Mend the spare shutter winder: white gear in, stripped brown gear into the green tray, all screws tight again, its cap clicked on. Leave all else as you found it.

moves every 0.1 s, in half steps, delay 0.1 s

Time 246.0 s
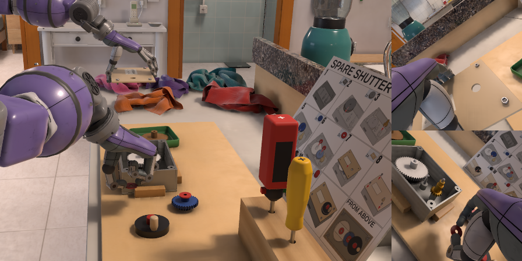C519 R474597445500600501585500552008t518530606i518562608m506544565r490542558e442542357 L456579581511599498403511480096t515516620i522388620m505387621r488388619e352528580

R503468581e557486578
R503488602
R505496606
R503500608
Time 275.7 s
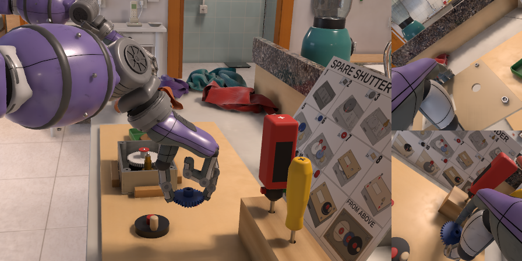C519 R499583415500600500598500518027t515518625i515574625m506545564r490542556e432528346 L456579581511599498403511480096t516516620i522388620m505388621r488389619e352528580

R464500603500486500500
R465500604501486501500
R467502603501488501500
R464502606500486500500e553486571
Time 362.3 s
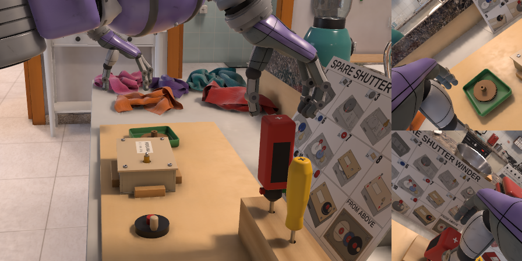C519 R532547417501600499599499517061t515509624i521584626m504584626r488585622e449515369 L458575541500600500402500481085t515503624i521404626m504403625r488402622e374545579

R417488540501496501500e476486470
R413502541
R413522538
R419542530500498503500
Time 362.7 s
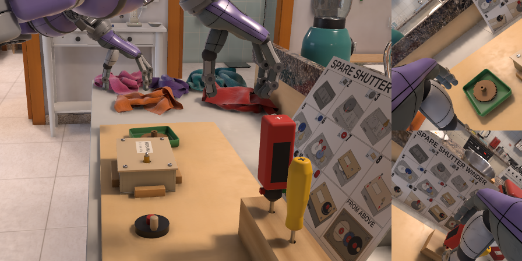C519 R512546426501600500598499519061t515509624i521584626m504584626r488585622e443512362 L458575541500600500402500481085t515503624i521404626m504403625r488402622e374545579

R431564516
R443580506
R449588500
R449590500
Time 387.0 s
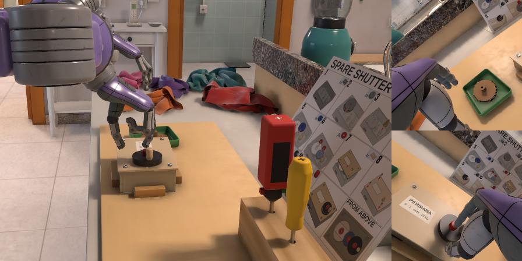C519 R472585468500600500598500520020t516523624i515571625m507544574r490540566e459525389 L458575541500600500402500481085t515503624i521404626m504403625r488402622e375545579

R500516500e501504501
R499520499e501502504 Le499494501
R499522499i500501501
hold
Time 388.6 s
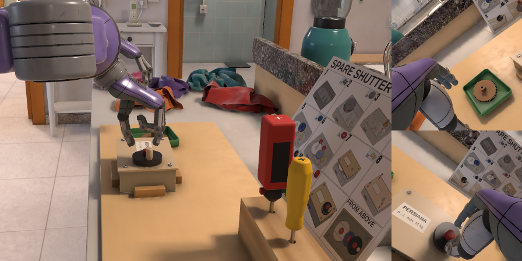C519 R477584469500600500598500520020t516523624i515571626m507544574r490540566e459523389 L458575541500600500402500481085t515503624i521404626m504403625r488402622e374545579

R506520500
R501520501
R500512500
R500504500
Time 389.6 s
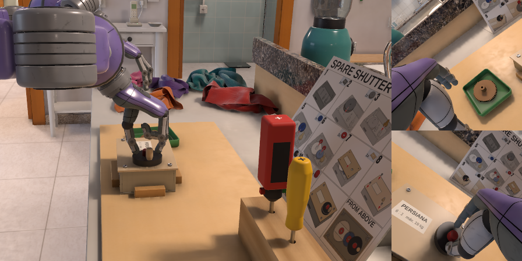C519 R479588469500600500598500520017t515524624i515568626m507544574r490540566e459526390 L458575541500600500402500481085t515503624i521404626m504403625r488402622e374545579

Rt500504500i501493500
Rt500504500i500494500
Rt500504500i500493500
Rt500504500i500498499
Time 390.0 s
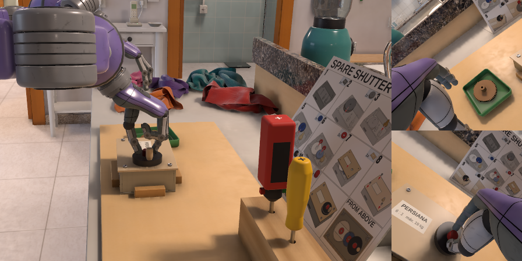C519 R479588469500600500598500520008t515529624i516560626m507544574r490540566e459526390 L458575541500600500402500481085t515503624i521404626m504403625r488402622e374545579

Rt500502500
Rt501515495i503482493m500500499r500500499
Rt503529487i506467484m500500497r500500497
Rt505540479i509458475
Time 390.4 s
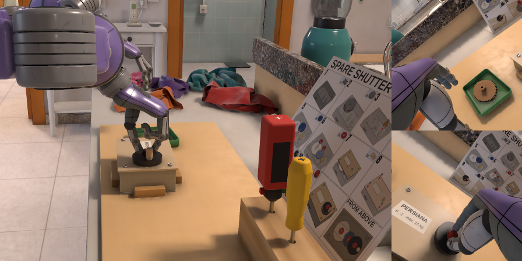C519 R479588469500600500598500520005t515532624i516559626m507544574r490540566e459526390 L458575541500600500402500481085t515503624i521404626m504403625r488402622e374545579

Rm500500497r500500497
Rm500500497r500500497
Rm500500497
Rt505535482m500500497r500500497
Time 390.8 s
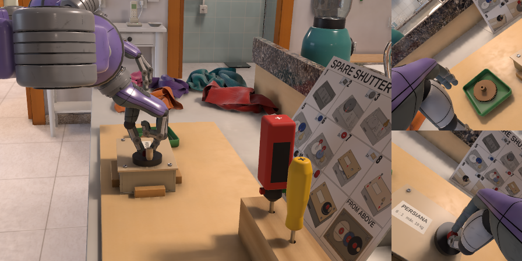C519 R479588470500600500598500520001t515535623i516557626m507544570r490540562e459526390 L458575541500600500402500481085t515503624i521404626m504403625r488402622e374545579

Ri507467477m500500497r500501497
Ri508466477m500500497
R497506497t506531482m500500497r500501498
R499504499m500500497r500501498
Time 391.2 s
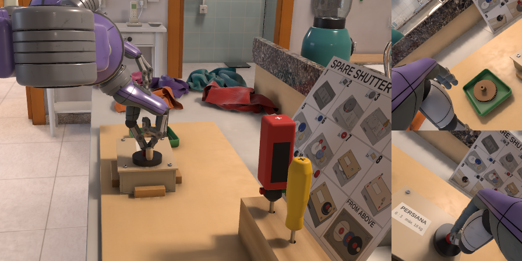C519 R479587470501600501598499520000t515539622i517551624m507544566r490541558e459525390 L458575541500600500402500481085t515503624i521404626m504403625r488402622e374545579

hold
hold
Rt505528485i507471480
R497504497t502512495i502488493m500499503r500499504
Rt501492501i499511500m500499507r500499505
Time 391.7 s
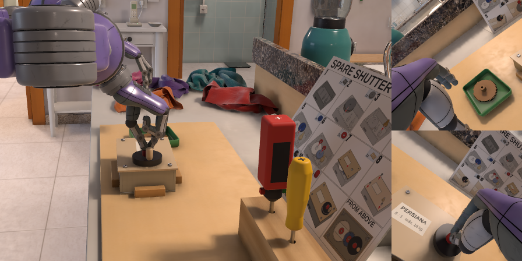C519 R479587470501600501598499520000t515539622i517551624m507544563r490542556e459525390 L458575541500600500402500481085t515503624i521404626m504403625r488402622e374545579

Rt500484502i498519501m499499510r500499505
Rt500481503i498521502r500499506
Rt500480503r500499505
Rt500493501i499504500
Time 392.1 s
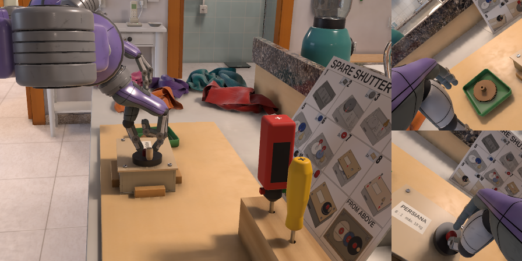C519 R479587469500600500598500520013t515528623i515567625m506543573r490541562e459526389 L458575541500600500402500481085t515503624i521404626m504403625r488402622e374545579

Rt501500500i500499500
Rt500503500
Rt500503500
Ri500499500
hold
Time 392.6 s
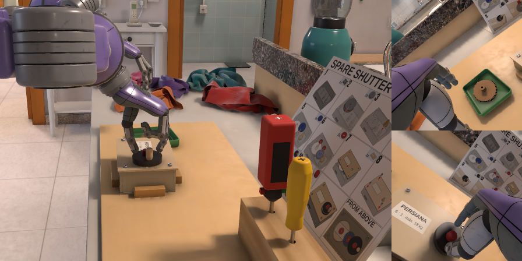C519 R479587469500600500598500520019t515523624i515571625m506543574r490540566e459526389 L458575541500600500402500481085t515503624i521404626m504403625r488402622e374545579

hold
R500486500t500494500i500506500
R500468500t500488500i500511500
R500446500t500487500i500512500
R497434494
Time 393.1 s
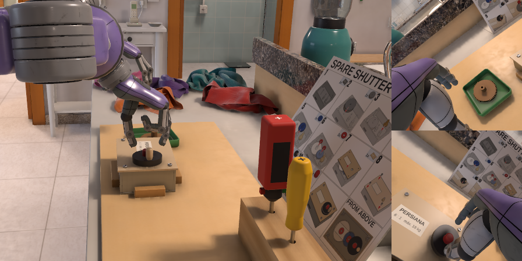C519 R479583469500600500598500520030t515516624i515579625m506543574r490540566e459524389 L458575541500600500402500481085t515503624i521404626m504403625r488402622e374545579

R494432470
R490440444
R485448424
R483458416e457482417
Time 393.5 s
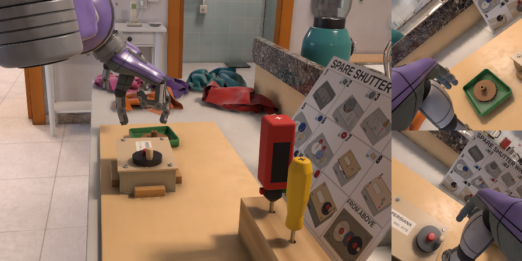C519 R477569461501600500598499520039t515510624i515584625m506543574r490540566e456517382 L458575541500600500402500481085t515503624i521404626m504403625r488402622e374545579

R485462411e449486414
R484466417
R490480450
R497492481
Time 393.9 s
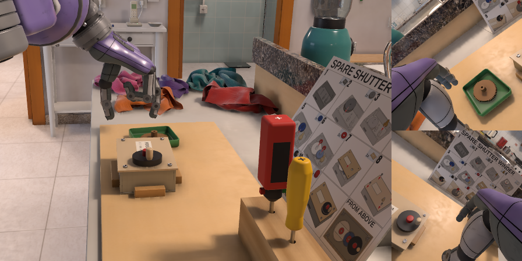C519 R474561444501600501598499520039t515510624i515584625m506543574r490540566e446515364 L458575541500600500402500481085t515503624i521404626m504403625r488402622e374545579

hold
hold
hold
hold
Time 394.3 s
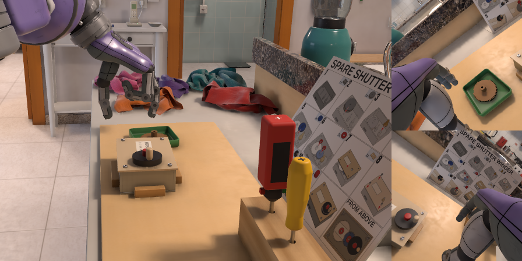C519 R474561443500600500598500520039t515510624i515584625m506543574r490540566e444515362 L458575541500600500402500481085t515503624i521404626m504403625r488402622e374545579

hold
hold
hold
hold
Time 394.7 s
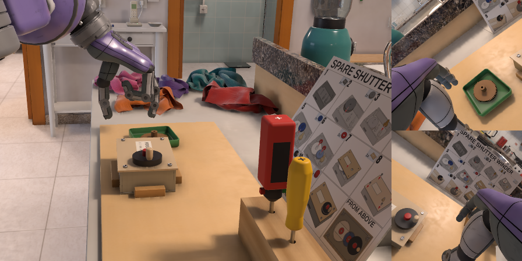C519 R474561443500600500598500520039t515510624i515584625m506543574r490540566e444515362 L458575541500600500402500481085t515503624i521404626m504403625r488402622e374545579

hold
hold
hold
hold
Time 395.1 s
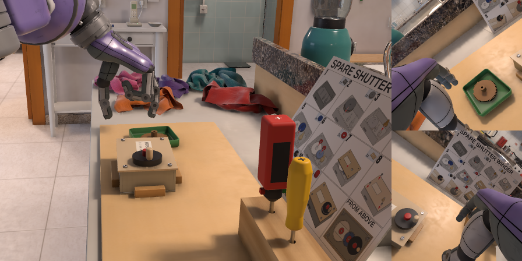C519 R474561443500600500598500520039t515510624i515584625m506543574r490540566e444515362 L458575541500600500402500481085t515503624i521404626m504403625r488402622e374545579

done
